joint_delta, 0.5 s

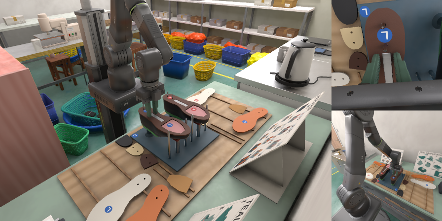R joints 8 32 104 0 44 -7, 448 -121 160, 0 0 -100, 1 100 0, 23. Torso joints 505. Base. Camera 997 -575 650, -59 58 -56, 71 70 -3

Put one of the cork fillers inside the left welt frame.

R519510385502615627570 B500500500
